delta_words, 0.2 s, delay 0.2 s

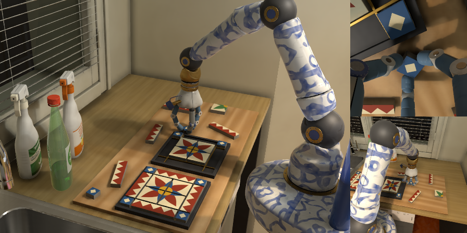R 67 696 1280, 0 100 0, -25 0 97, 25, tips 0 -17 145, 19 10 146, -21 11 146. Base. Camera 725, 2 45 89, 100 -4 0

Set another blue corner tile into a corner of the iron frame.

R left 1 up 16 near 4 ccw 1 close 15t500504499i493497497m507497497 B500500500
